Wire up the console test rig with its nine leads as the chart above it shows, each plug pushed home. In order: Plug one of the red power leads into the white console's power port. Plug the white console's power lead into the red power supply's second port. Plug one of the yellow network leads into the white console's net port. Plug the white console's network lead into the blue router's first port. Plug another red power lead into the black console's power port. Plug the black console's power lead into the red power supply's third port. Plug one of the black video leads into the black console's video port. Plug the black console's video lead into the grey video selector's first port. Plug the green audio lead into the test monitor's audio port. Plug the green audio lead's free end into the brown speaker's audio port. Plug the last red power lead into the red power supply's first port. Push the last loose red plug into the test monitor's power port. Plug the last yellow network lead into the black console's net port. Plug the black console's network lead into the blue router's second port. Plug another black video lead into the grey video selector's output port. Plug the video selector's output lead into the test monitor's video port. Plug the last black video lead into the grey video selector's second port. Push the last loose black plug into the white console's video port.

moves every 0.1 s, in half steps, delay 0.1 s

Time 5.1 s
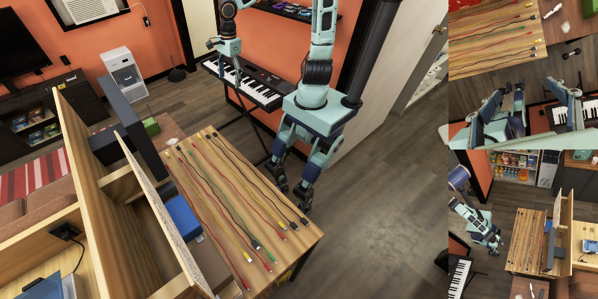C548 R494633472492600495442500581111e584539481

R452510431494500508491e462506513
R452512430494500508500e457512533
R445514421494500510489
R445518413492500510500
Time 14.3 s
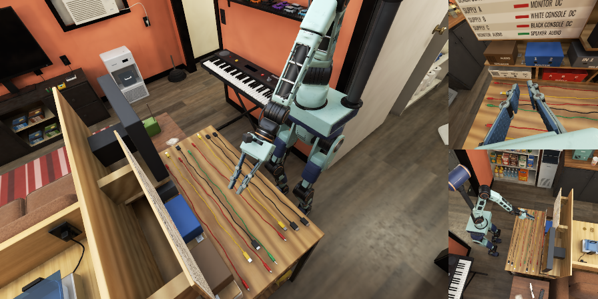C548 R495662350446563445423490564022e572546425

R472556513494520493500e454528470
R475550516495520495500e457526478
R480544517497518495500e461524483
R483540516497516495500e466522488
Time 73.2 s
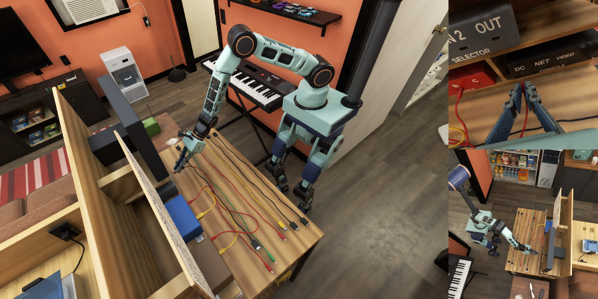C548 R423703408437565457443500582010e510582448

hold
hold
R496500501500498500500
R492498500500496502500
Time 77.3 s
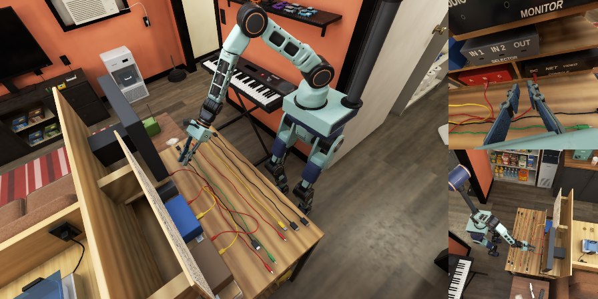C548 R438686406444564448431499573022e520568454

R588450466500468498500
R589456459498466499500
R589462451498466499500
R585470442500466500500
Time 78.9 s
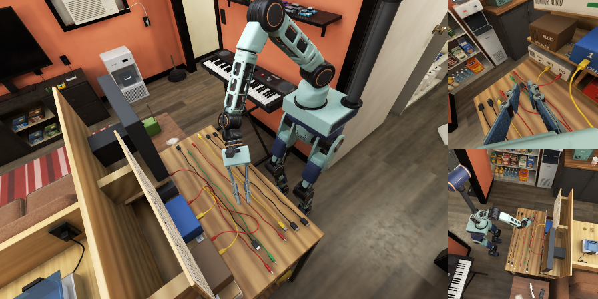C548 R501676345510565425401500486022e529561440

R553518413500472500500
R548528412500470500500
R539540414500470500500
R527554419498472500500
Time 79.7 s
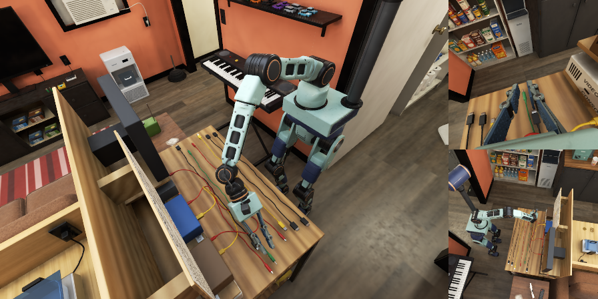C548 R516697310541565436416500446022e524589410

R491554473498490500500
R495538479498494500500
R495524487
hold
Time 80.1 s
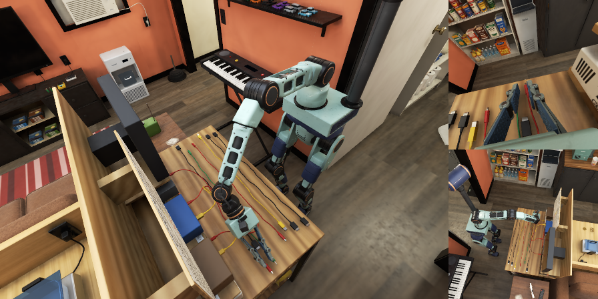C548 R515708305546565439420500440022e522606403

R498500500500500502500
hold
hold
R501512496
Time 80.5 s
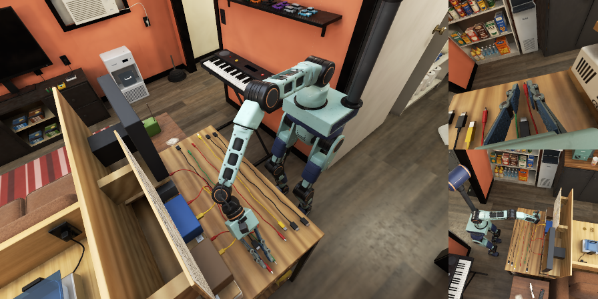C548 R514709305545565439420500440022e523608402

R502522491498500500500
R502528493
R500526498
R500522500
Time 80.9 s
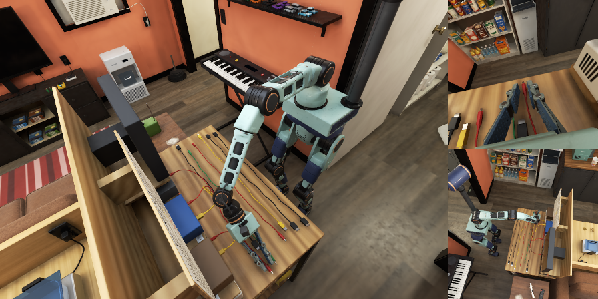C548 R515714303545565439420499440022e522611401

R500514500
R500506500
R500502500
hold
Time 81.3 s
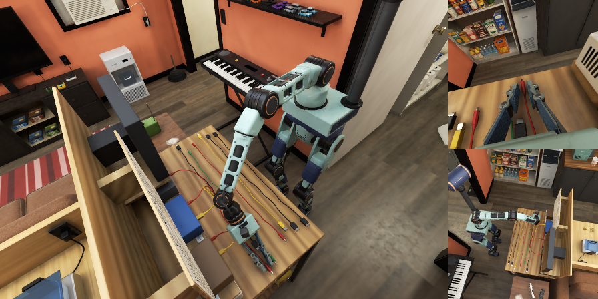C548 R515716303545565439420499440022e522614400

R500500500500500500479
hold
hold
hold
hold
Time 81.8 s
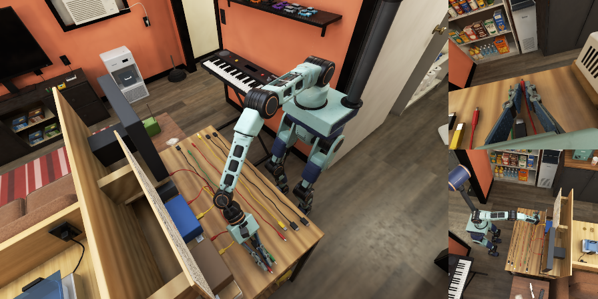C548 R515716303545565439420499440011e522614400

hold
hold
hold
R509480510500502500500
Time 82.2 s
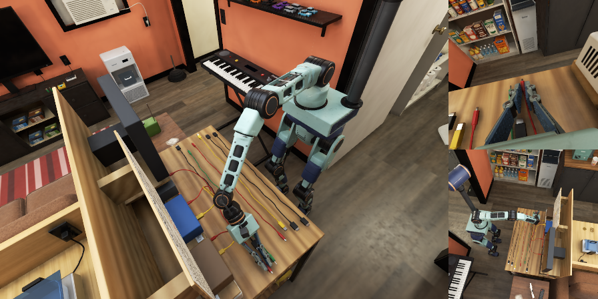C548 R515716303545565439420499440010e522614400

R515454521500508500500
R514426532500516500500e496400542
R511412534502520500500e502390551
R500404533502522500500
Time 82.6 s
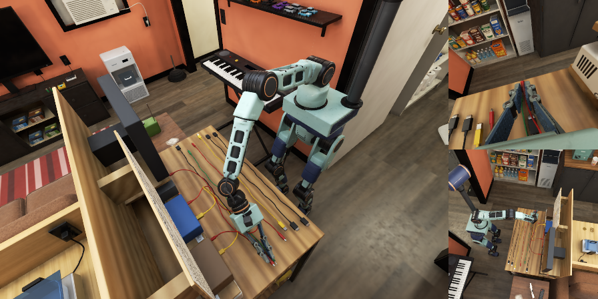C548 R517705308539565434415499448010e522600406

R491402531501526498500
R481408538500530498500
R473416550500532500500
R464434564500532500500
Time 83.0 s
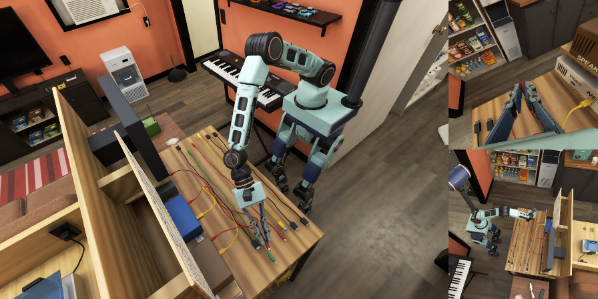C548 R514684317524565428405499468010e526577418

R457452577500534498500
R451472586500532498500e510456572
R450486589500530500500e508468566
R448492589500530500500e512472557
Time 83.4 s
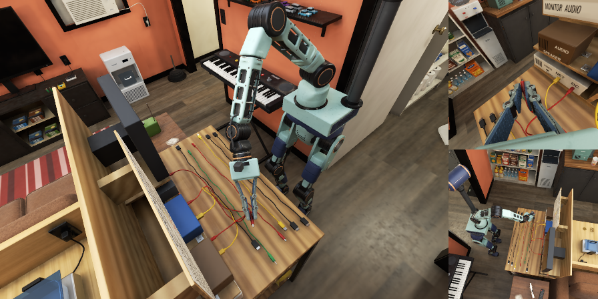C548 R504674334505564424400499493010e530563434

R448492589502530500500
R448492589502530500500
R448494591500530500500
R450494591500528500500
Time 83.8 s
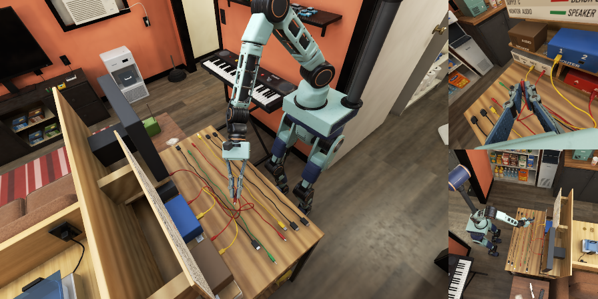C548 R492672354487565425401499516010e533557445

R448494591500530500500
R448496589500532500500
R445502588502532500500
R442520580502534500500
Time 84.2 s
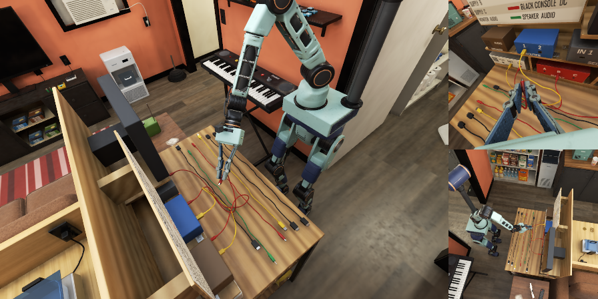C548 R480671374470564429408499539010e538552451

R440538573500536500500
R442558556500536500500
R444574541502534500500
R447586526502534501500
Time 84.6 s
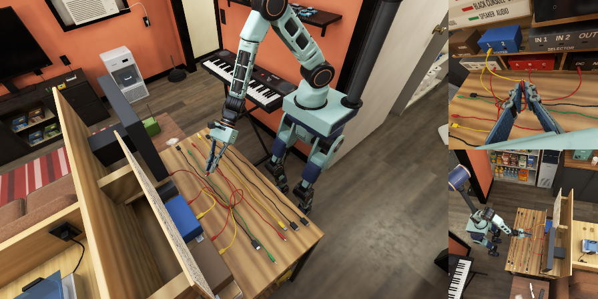C548 R467681388453564439421500561010e533556451

R446588513502532501500
R439576495502528501500
R430560476500524500500
R433540463500516500500
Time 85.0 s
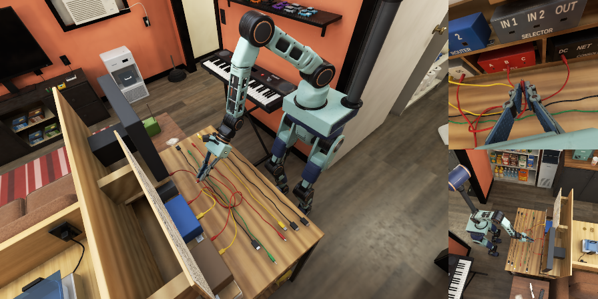C548 R453699389441565452436500577011e522569438

R443524461500510500500
R459512467500508502500
R473506476
R486504487500502500500
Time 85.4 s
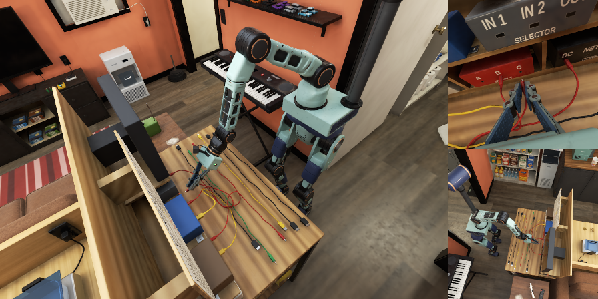C548 R442704382437564456443500582011e518578430

hold
hold
hold
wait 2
R495498495500500502500
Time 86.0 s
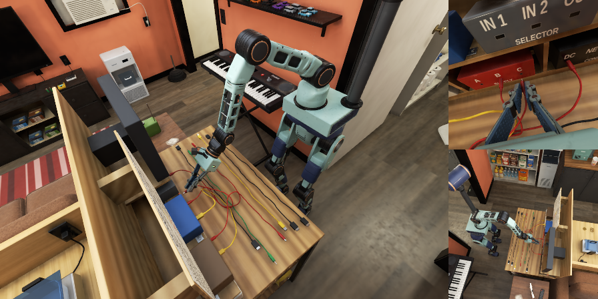C548 R441704381437565457443500582011e518579429

R488498495499500504500
R486500493
R486500493
R490500492
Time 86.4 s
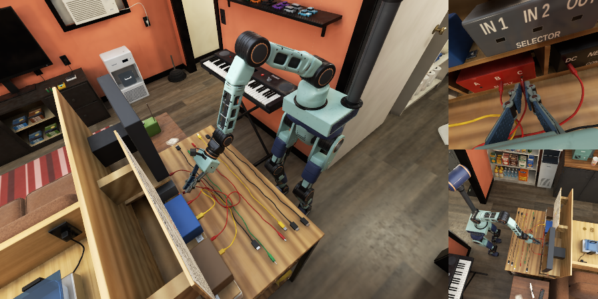C548 R439704380436563456443499582011e518580428

R492498494
R490498494
R490498494
hold
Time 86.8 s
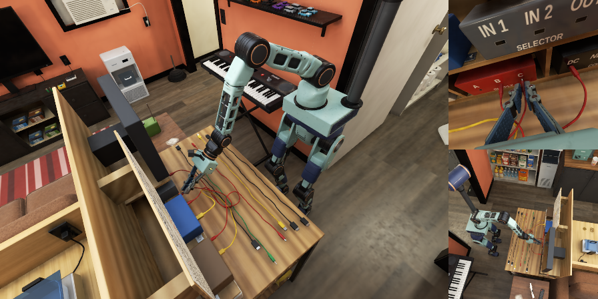C548 R437704379436564457443499582010e517581428

R493498496
hold
hold
R488498493
R483498490
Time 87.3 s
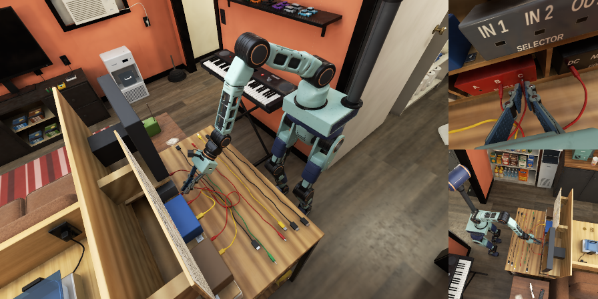C548 R437704378436564457443499582010e517581428

R478498487
R476498485
hold
hold
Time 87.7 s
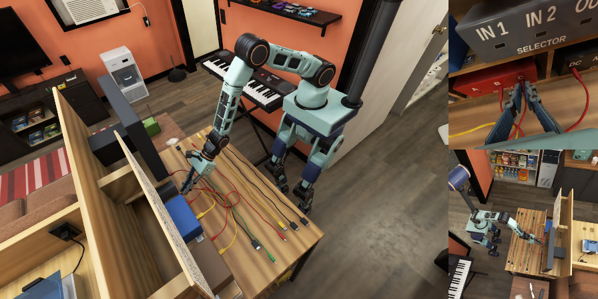C548 R436704378437565457443499582010e517582428

R488496493
R493498498
R498498499
R500498502
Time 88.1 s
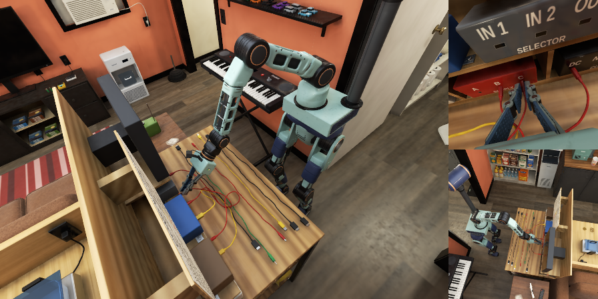C548 R436704378437564457443499582010e517582428

hold
hold
R500498502500500500518
hold
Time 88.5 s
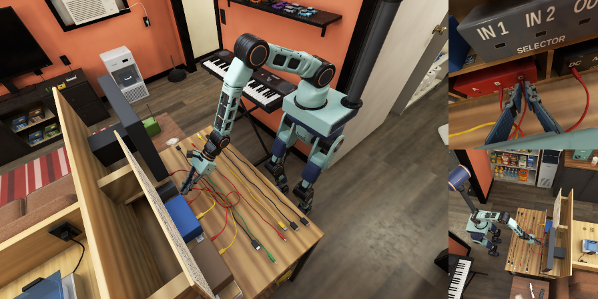C548 R436704378436563456443499582011e517582428

R502500500
hold
R502498501
R515484511
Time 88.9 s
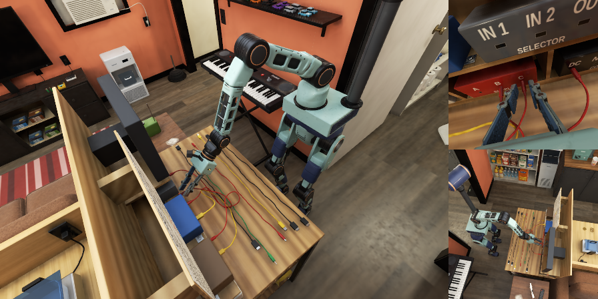C548 R436704378436563456443499582029e517582428

R530468519500502500500
R547458532500508500500
R560462543500516500500
R559480545500526500500
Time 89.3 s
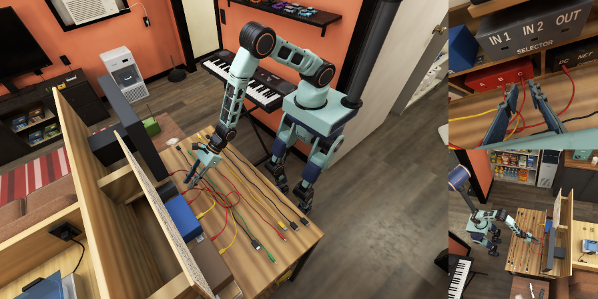C548 R444696384434563459447499585029e522574429

R550500545501534498500
R532506548501536498500
R513502552502536500500
R496498552502536500500
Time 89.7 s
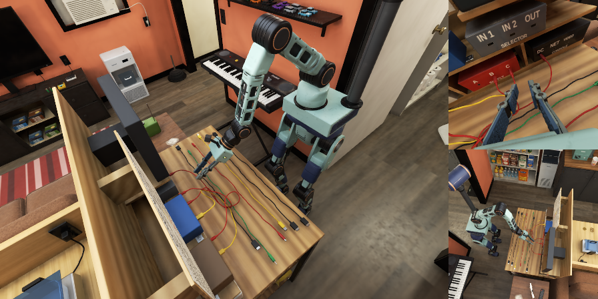C548 R453695394427564476469500595029e531568422

R486498553500536500500
R479496555500536500500
R473494556502536500500
R466492556502536500500
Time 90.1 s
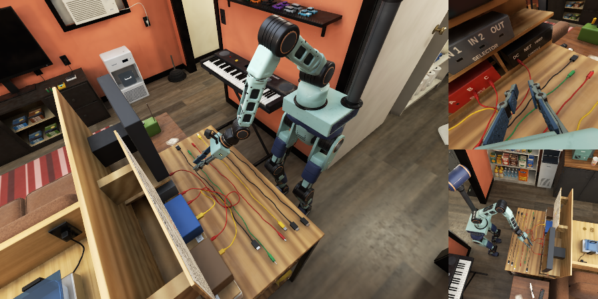C548 R449694407423564496495500600029e536568417

R463492557500536500500
R461492557500536500500
R461494557502536500500
R461496557502536501500e503538456
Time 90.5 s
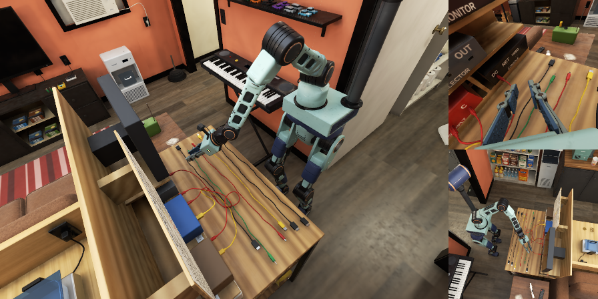C548 R441693419426565517522500597029e538572410

R460500555500536502500e492540469
R458504556500536502500
R460510555500536500500
R461518559500536500500
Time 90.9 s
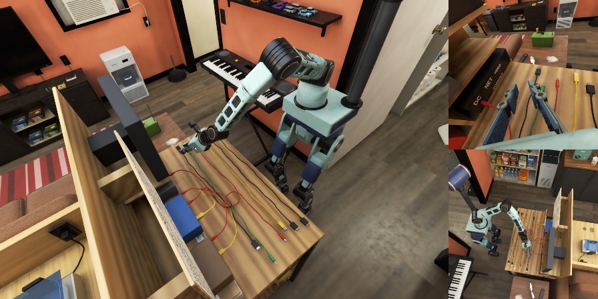C548 R431693431433564537548500588029e536580404

R461526559500534500500
R461540557500534500500
R460548555500534500500
R464546548500530500500
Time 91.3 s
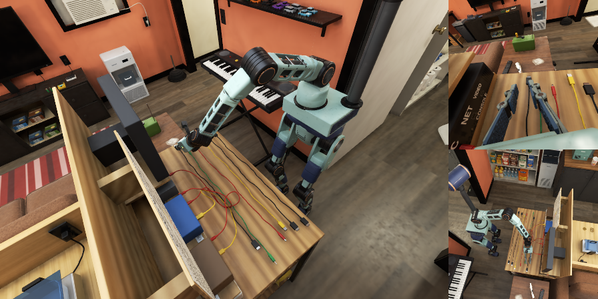C548 R422700444445564554570499572029e521589413

R472538538498524500500
R480528526499516502500
R486520518500510502500
R492510508
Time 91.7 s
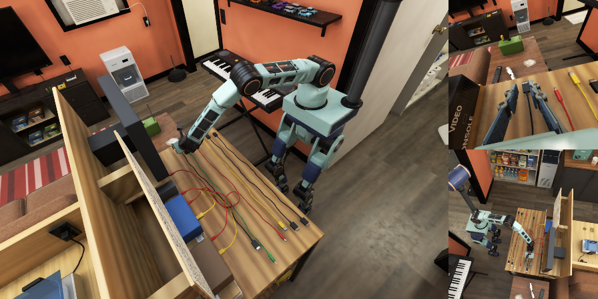C548 R416708451455564562581500559029e511602420

hold
R500498502500500500500
hold
hold
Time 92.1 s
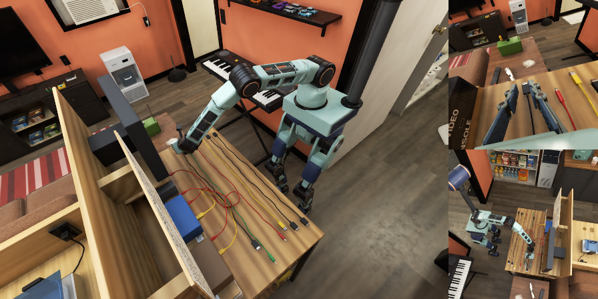C548 R416708452456564563582499558029e510604421

R499510504
R496522509500498500500
R496528509e497522495
R499528504
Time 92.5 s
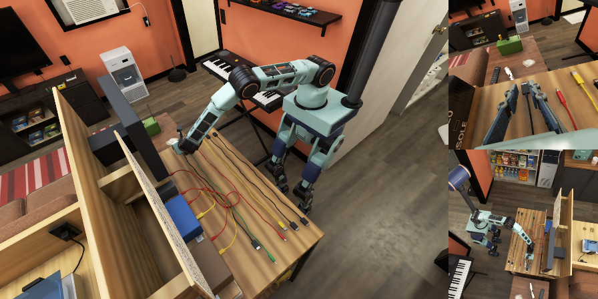C548 R415712454456564562581499558029e510606421

R500522498
R500514500
R500506500
hold
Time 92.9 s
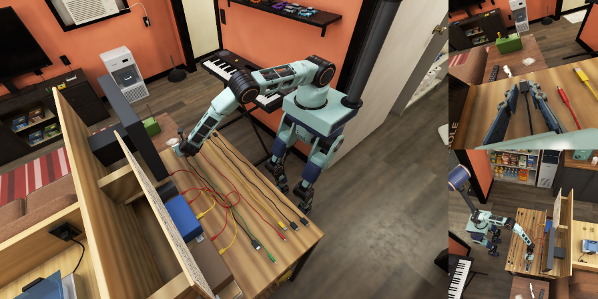C548 R415716454456564562581499558029e509610420

hold
R500500500498500500472
hold
hold
hold
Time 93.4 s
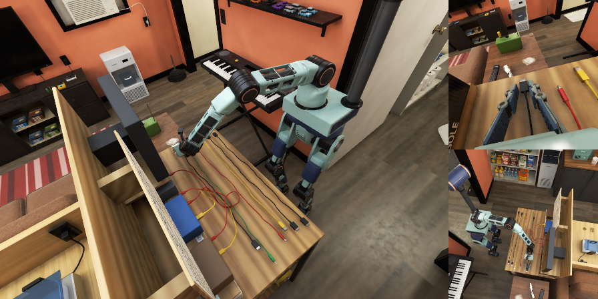C548 R415716454455565562581500558023e509610420

hold
hold
hold
hold
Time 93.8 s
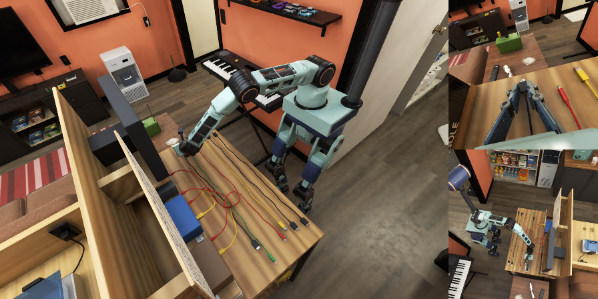C548 R415716454455565562581500558019e509610420

R511478501502496500500
R519456501502490501500
R521446503500480502500
R518450506500474500500
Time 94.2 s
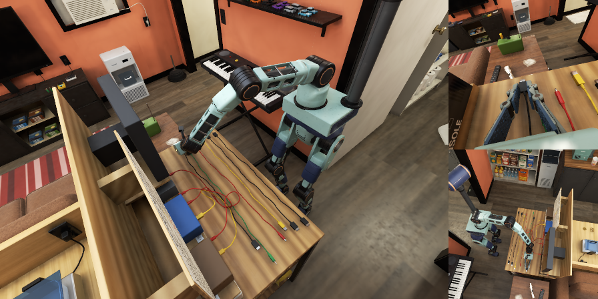C548 R417711454452564561579500562019e512604418

R509468502500470498500
R503486495500468498500e534482461
R500496494500472500500e533506449
R500494494502478501500e528514454
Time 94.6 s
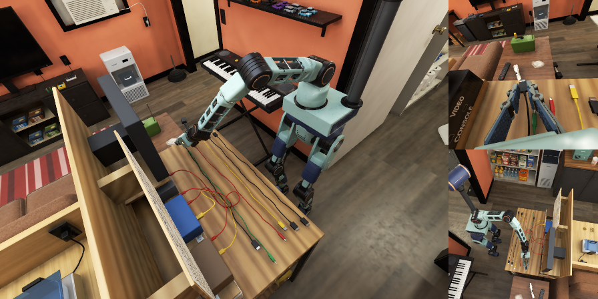C548 R420704454440565548563500578019e519593413

R499494496502482501500e519512469
R502500500500484500500
R506502499500480498500
R502498491500472498500
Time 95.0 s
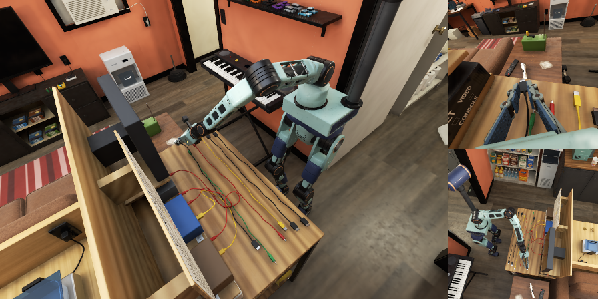C548 R420703453434564539550500587019e524595406

R497492486498466500500
R496492484498464500500
R496492484498462500500
R498494484500462498500
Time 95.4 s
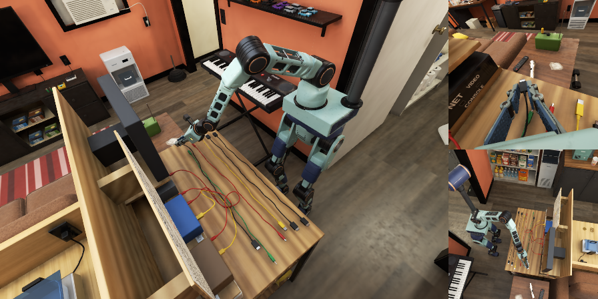C548 R420702451427564523529499596019e517583426

R499494486500462498500
R499494486498464500500
R499496488498462500500
R499494486500462500500
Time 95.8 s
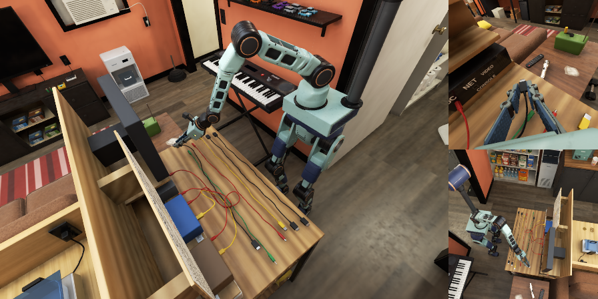C548 R420701448423564502502499600019e514578445

R497496486500462500500
R496498484498462499500
R494498483498462499500
R489498482500464500500
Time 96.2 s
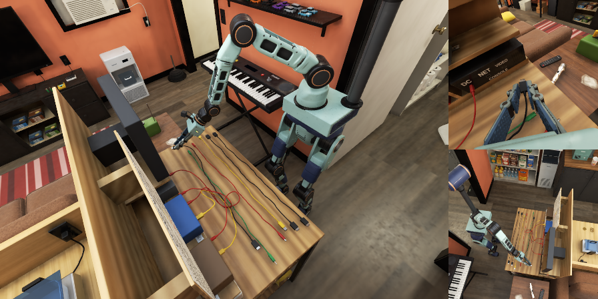C548 R420700444426565481475500597019e512577462

R480502476500464500500
R467506467500464498500
R455510468500472498500
R449512469500484500500
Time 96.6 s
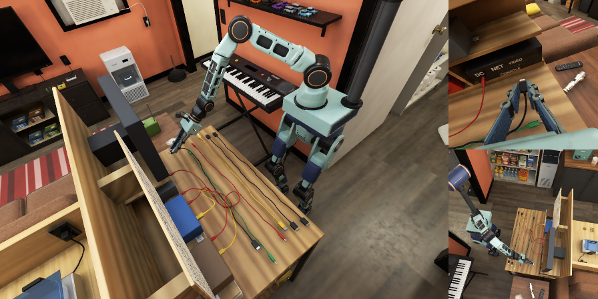C548 R416701438435565462450500586019e510584481

R456512474500492500500
R466510480502496500500
R479504491
hold
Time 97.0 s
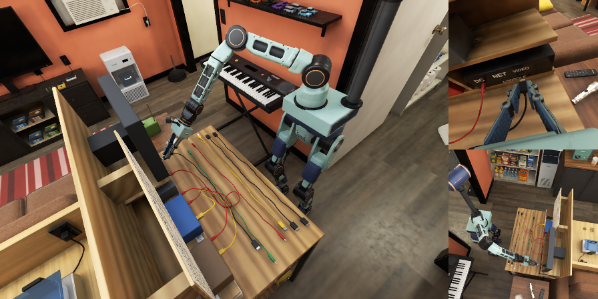C548 R406703433438566457443500582019e508597491

R498500499
hold
hold
hold
